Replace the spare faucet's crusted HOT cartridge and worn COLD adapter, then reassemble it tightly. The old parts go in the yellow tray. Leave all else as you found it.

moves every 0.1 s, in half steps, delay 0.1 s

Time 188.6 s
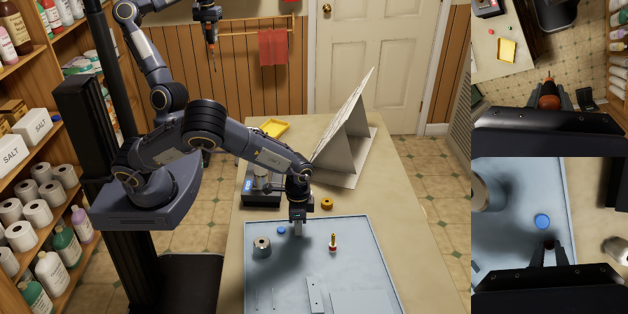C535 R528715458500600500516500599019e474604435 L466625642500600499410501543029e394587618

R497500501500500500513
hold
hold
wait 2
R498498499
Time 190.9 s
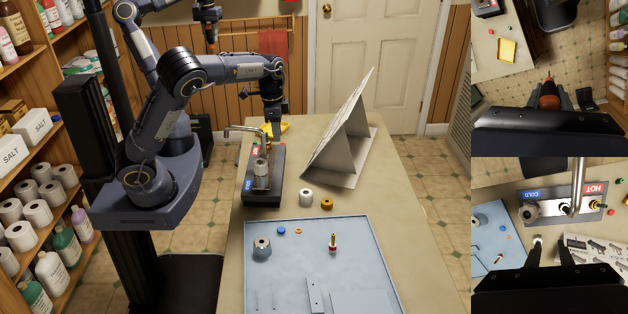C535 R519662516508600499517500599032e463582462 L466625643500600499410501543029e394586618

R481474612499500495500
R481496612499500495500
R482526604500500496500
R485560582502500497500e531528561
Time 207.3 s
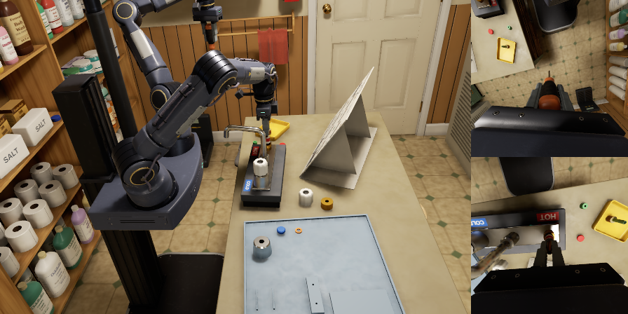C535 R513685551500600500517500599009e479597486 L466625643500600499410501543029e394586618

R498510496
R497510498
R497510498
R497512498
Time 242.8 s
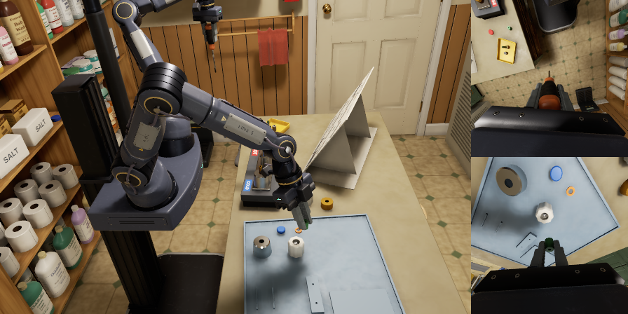C535 R528686440526594477566500575017e451582441 L466625642500600499410501543029e394586617

R459474606501472498500
R459476606501474498500
R458478603499474497500
R458480603499472497500
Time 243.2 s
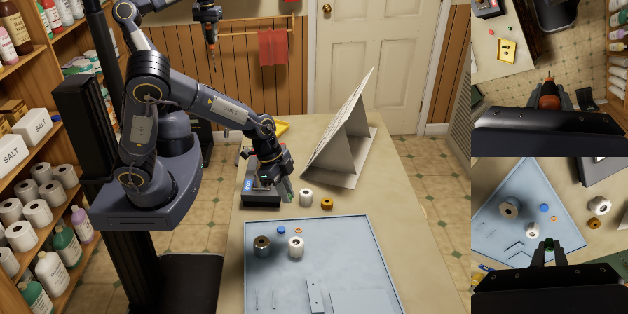C535 R520681462532593483550499587017e445577446 L466625642500600499410501543029e394586617

R460480604499472497500
R461484603499474497500
R459486606498474496500
R458492603498474496500
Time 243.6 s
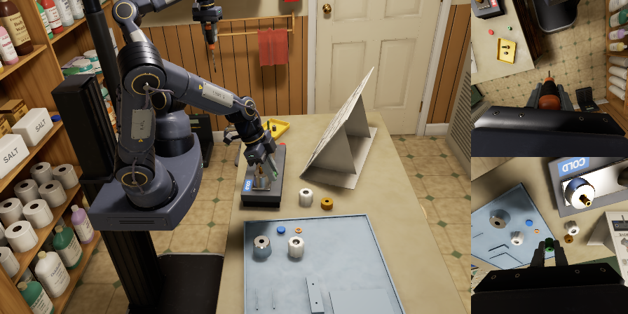C535 R511678483537592489532499595017e443575451 L466625642500600499410501543029e394586617

R462500594498476496500
R474512566499482497500e523504521
R484522537501490498500
R494516513
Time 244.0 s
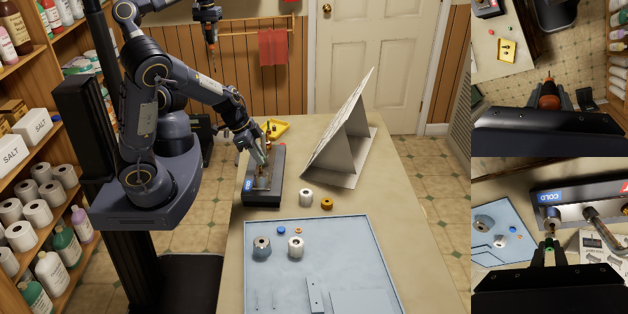C535 R505679500540591493518500598017e447575456 L466625642500600499410501543029e394586617

R496506502500498500500
hold
hold
hold
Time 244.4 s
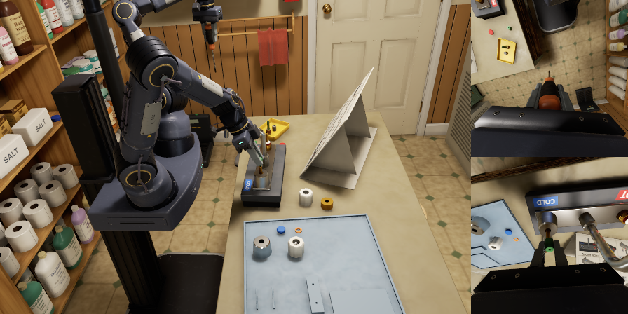C535 R504680501540591493517500599017e448575456 L466625642500600499410501543029e394586617

hold
hold
R500500496
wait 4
R497502498
R497504498
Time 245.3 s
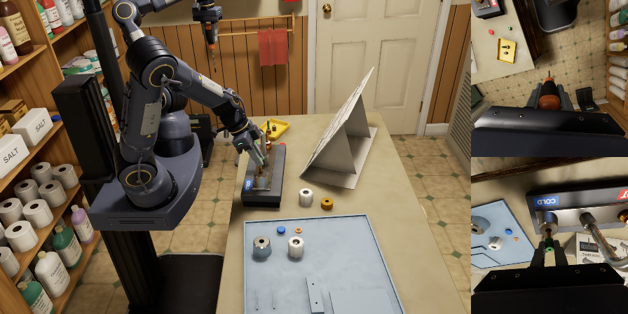C535 R505680501540591493517500599017e448575456 L466625642500600499410501543029e394586617

R498506499
R498508499
R498510499
R498512499
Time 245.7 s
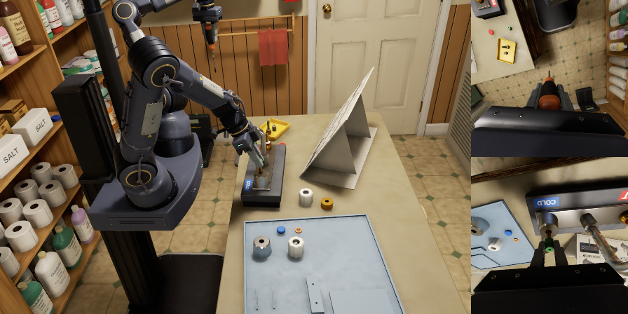C535 R505682501540591493517500599017e449575457 L466625642500600499410501543029e394586617

R498512499
R498510499
R498510499
R498510499
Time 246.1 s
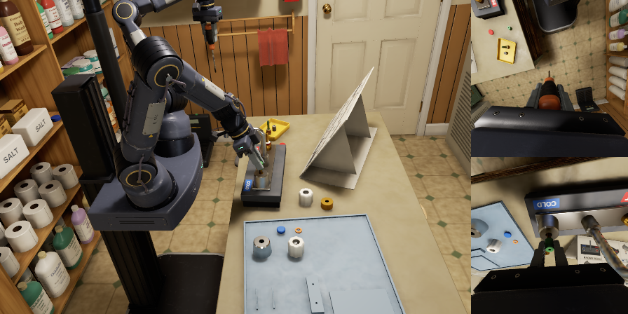C535 R505685500540591493517500599017e451576458 L466625642500600499410501543029e394586617

R498510499
R498510499
R498510499
R497510498
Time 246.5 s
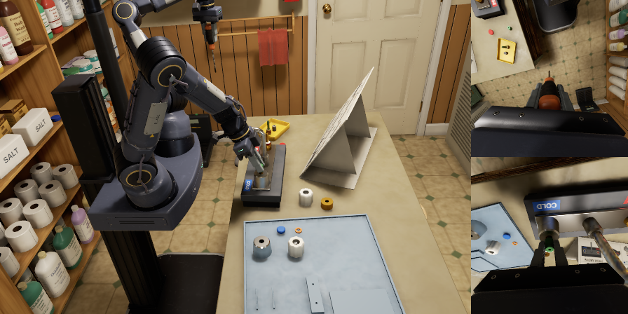C535 R505687500540591493517500599017e452576459 L466625642500600499410501543029e394586617

R497512498
R498500499500500500500
hold
hold
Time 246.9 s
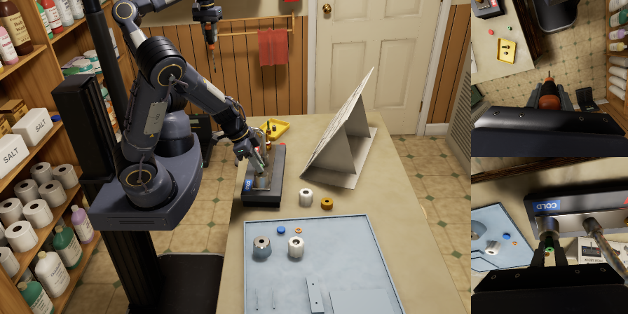C535 R505687500541591493517500599017e452576459 L466625642500600499410501543029e394586617

hold
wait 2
R498500499502500501517
R497500498
hold
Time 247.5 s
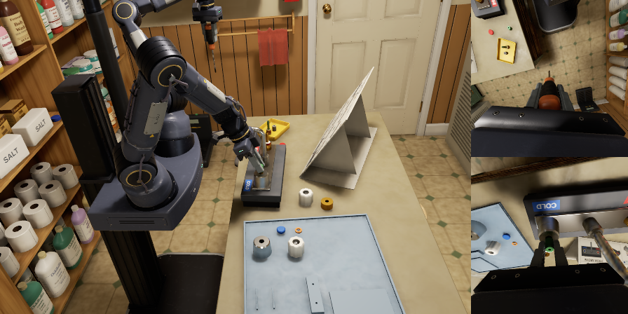C535 R505687501540591494517499599019e452576459 L466625642500600499410501543029e394586617

hold
hold
R498484499
R498460499
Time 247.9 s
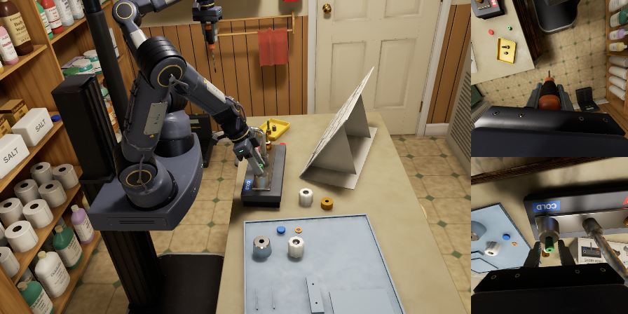C535 R505686501540591494517499599034e451576458 L466625642500600499410501543029e394586617

R503450490499500502500
R508456479501500505500
R520480456502500513500
R534502432503500518500
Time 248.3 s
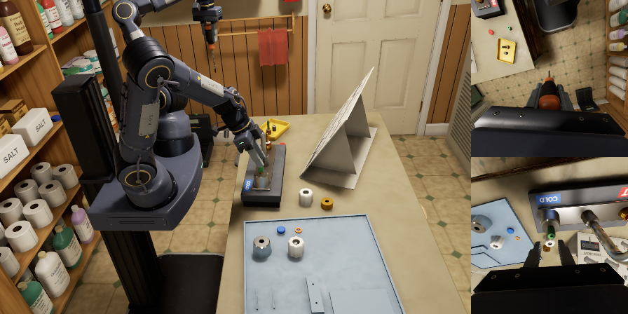C535 R507678496536593494517500599034e446575453 L466625642500600499410501543029e394586617

R543526418505500522500
R543538414504500524500
R543548414504500524500
R541552417503500523500
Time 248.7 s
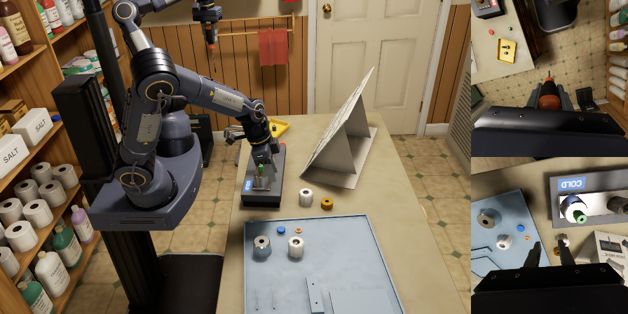C535 R517686478519598497517499599034e453581445 L466625642500600499410501543029e394586617

R539558421504500521500
R538564422504500521500
R535570430503500518500
R532578435502500515500e558570465
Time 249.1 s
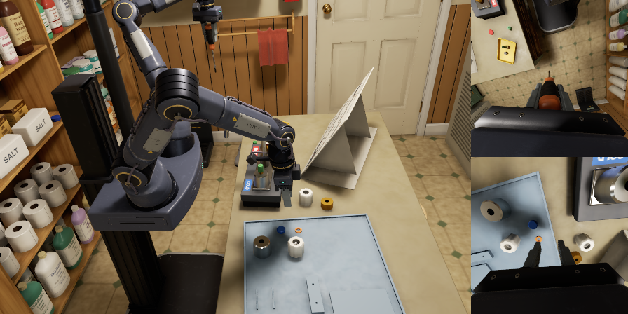C535 R524698464505600499517500599034e465592439 L466625642500600499410501543029e394586617

R521570454503500511500
R509560473500500507500
R503538490
hold
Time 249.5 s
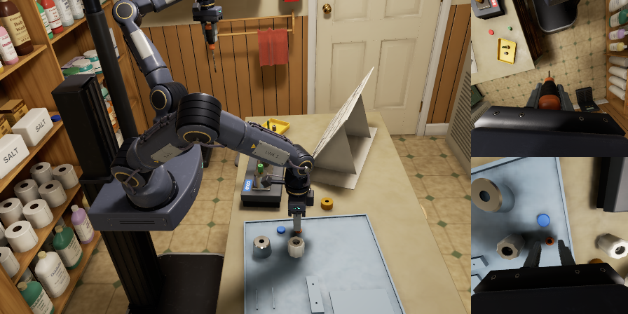C535 R527711458499600500517500599034e472602435 L466625642500600499410501543029e394586617

hold
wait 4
R497498501
hold
hold
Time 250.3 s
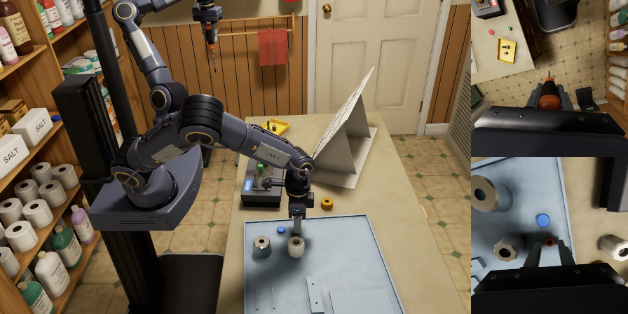C535 R527711458499600500517500599034e472602435 L466625642500600499410501543029e394586617

R498500499
R498510499
R501518498
R500520500
R500516500
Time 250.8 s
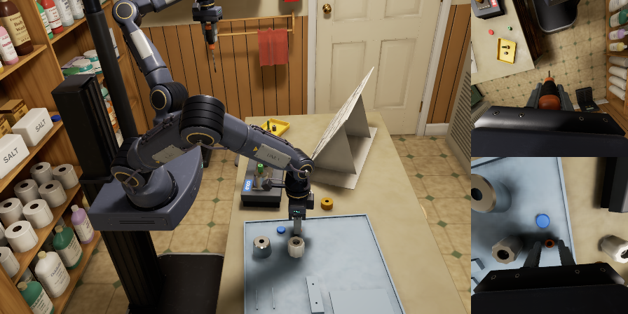C535 R528713458499600500517500599034e474603435 L466625642500600499410501543029e394586617

R498510499
hold
hold
hold
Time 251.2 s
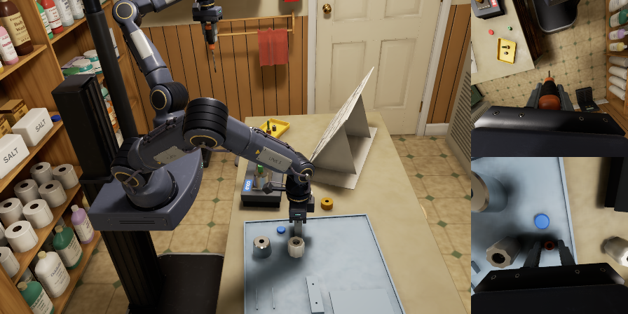C535 R528715458499600500517500599034e475604435 L466625642500600499410501543029e394586617

R498498499500500500466
hold
hold
hold
hold
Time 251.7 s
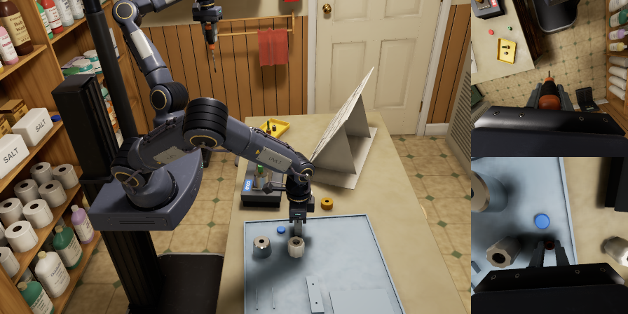C535 R528715458499600500517500599019e475604435 L466625642500600499410501543029e394586617

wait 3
R497476510
R493450524
R490428543
R489420561
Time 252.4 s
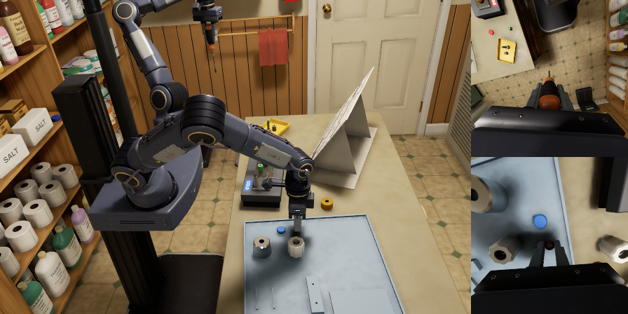C535 R527709461500600500517500599019e472599438 L466625642500600499410500543029e394586617

R489416573
R487420576
R486422578
R484424581e483472527
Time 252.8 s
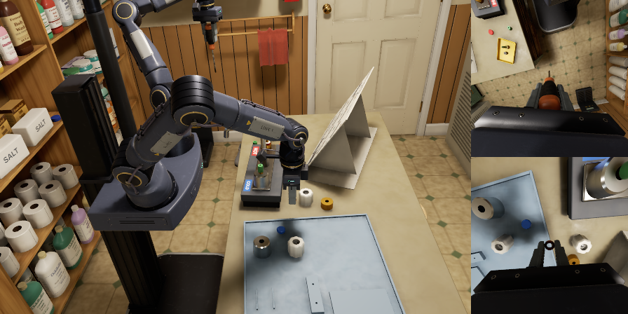C535 R525693475500600500517500599019e467591445 L466625642500600499410501543029e394586617

R484428581
R485430582
R484432584
R485432587
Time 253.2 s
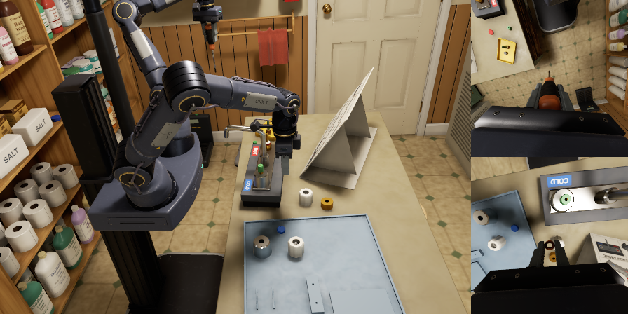C535 R522678493499600500517500599019e465586451 L466625642500600499410501543029e394586617

R483436590
R483440593
R482444595
R481450596
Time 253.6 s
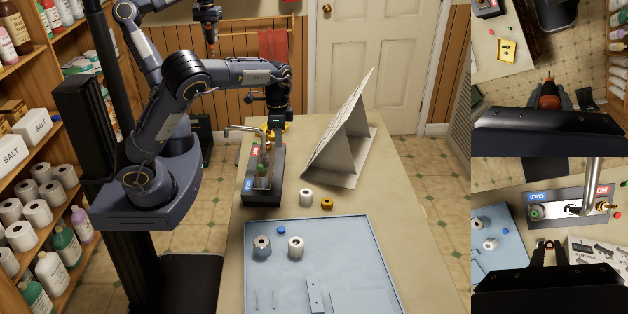C535 R519665511499600500517500599019e465584461 L466625642500600499410501543029e394586617

R482460599
R482468604e520510559
R481488605
R481512601
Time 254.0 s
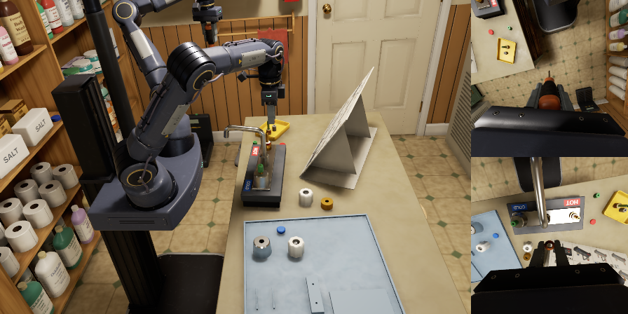C535 R516658532499600500517500599019e469586473 L466625642500600499410501543029e394586617

R482546587
R487572564
R492590540
R495588523
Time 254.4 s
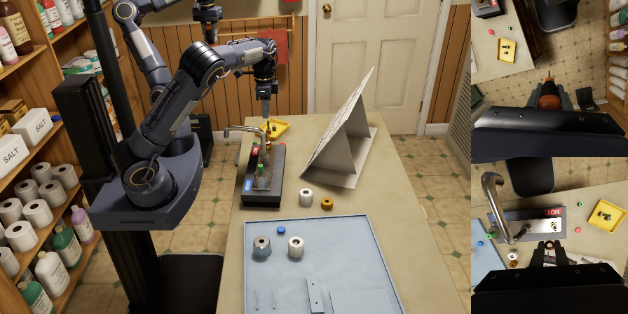C535 R513668549499600499517501599019e474591485 L466625642500600499410501543029e394586617

R495574509
R496548502
R498522499
R499508497
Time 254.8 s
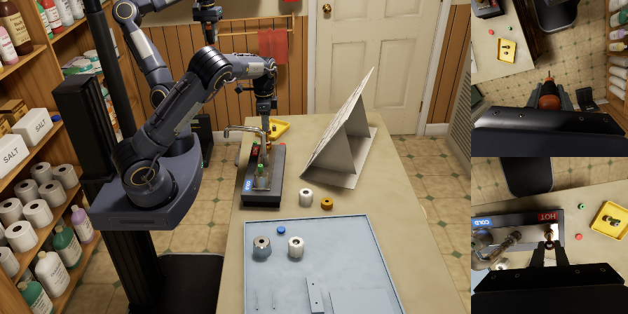C535 R512682551499600500517500599019e477594488 L466625642500600499410501543029e394586617

hold
hold
R497498498
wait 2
R497498498
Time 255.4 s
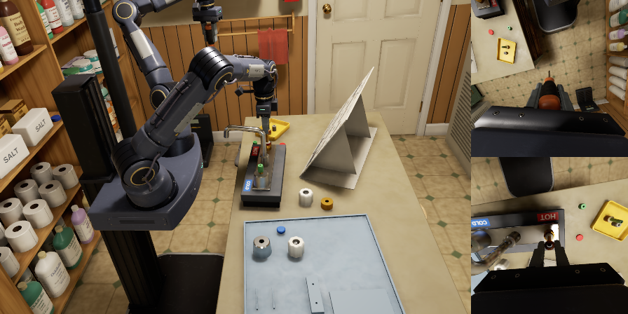C535 R512682551499600500517500599019e477594487 L466625642500600499410501543029e394586617

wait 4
R499500497
R500504496
R500508496
R499510497e507508497
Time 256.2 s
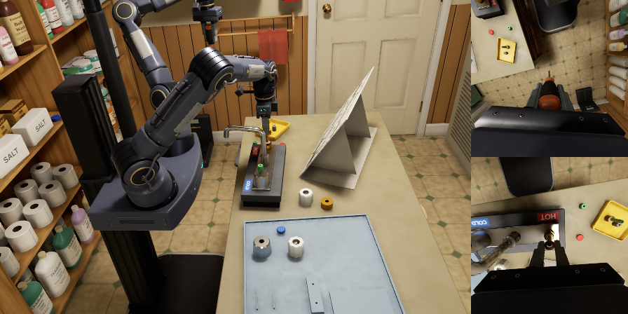C535 R513683551499600500517500599019e477595487 L466625642500600499410501543029e394586617

R498510499e508508498
R497510498
R497510498
R498512499
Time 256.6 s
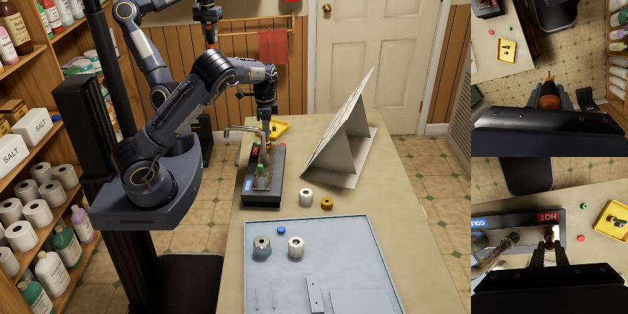C535 R512686550499600500517500599019e478596487 L466625642500600499410501543029e394586617

R498510499
R498510499
R497510498
R498512499
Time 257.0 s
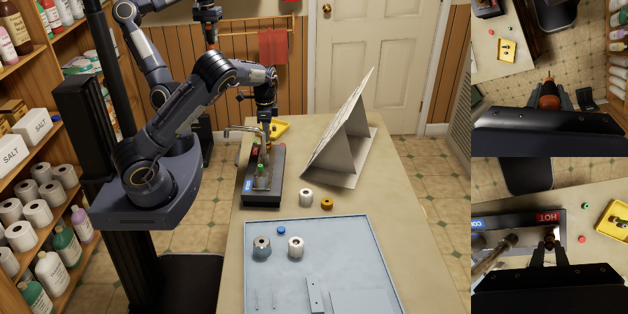C535 R512688551499600500517500599019e479597488 L466625642500600499410501543029e394586617

R498512499
R498512499
R497510498
R497510498
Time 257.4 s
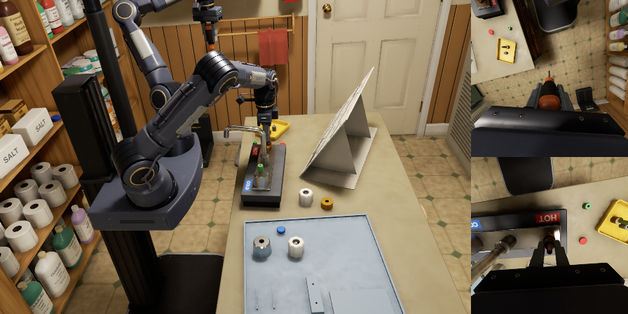C535 R513691551499600500517500599019e480598488 L466625642500600499410501543029e394586617

R498510496
R499512497
R498512499
R498512499
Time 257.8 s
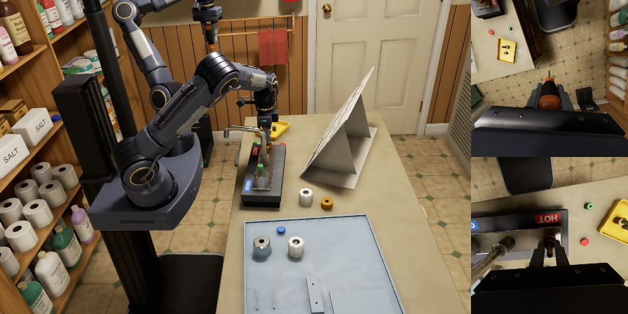C535 R513694551499600500517500599019e480599489 L466625642500600499410501543029e394586617

R497510498
R498498499
hold
hold
